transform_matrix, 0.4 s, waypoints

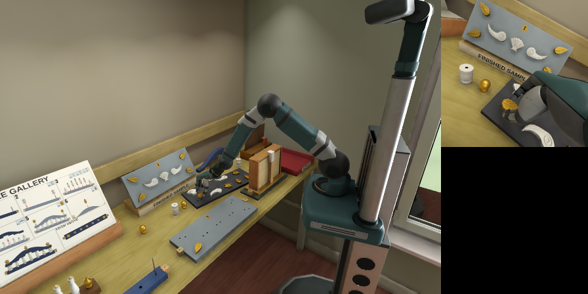R 663 1 64, 13 25 -96, 92 -39 2, 14, tips 15 24 124, 15 63 126, 7 44 64. Base. Camera 117 977 833, 36 -83 -42, -92 -38 -4
matrix: 0.366 0.922 0.127 0.663 0.886 -0.387 0.255 0.001 0.284 0.019 -0.959 0.064; gripper: 0.014; thumb: 0.015 0.024 0.124; index: 0.015 0.063 0.126; middle: 0.007 0.044 0.064
base: 0.000 0.000 0.000

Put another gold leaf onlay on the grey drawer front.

matrix: 0.187 0.980 0.075 0.616 0.975 -0.194 0.111 -0.005 0.124 0.052 -0.991 0.078; gripper: 0.000; thumb: 0.016 0.032 0.123; index: 0.016 0.056 0.124; middle: 0.007 0.045 0.064
